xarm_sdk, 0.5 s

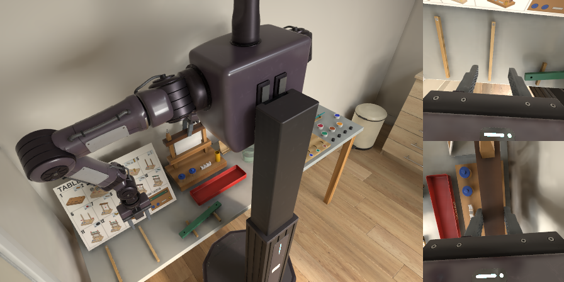R 453 20 989, 0 26 -97, 100 0 0, 35. L 191 401 907, 0 1 -100, 0 -100 -1, 54. Base. Camera -462 453 1797, 64 -40 -66, -57 -82 -7
right.set_servo_cartesian([453.5, 19.9, 989.3, -179.8, -14.9, 89.7])
right.set_gripper_position(274)
left.set_servo_cartesian([190.5, 401.0, 907.3, -179.7, -0.1, -0.3])
left.set_gripper_position(420)
base.move(0.0, 0.0, 0.0)

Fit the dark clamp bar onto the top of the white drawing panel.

right.set_servo_cartesian([453.8, 20.3, 982.4, -179.9, -14.9, 89.7])
right.set_gripper_position(0)
left.set_servo_cartesian([190.3, 401.1, 907.3, -179.7, -0.1, -0.3])
base.move(0.0, -0.2, 0.0)
